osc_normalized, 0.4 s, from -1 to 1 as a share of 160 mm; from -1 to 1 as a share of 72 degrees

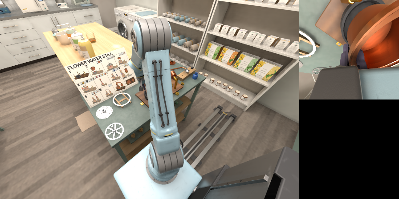R 465 -219 109, -10 -19 -98, -47 -86 21, 13. Base. Camera 0 134 643, 50 -43 -75, -65 -76 0

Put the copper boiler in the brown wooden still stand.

[-0.001, -0.006, -0.085, -0.002, 0.000, -0.013, 1.00, 0.000, 0.000, 0.000]
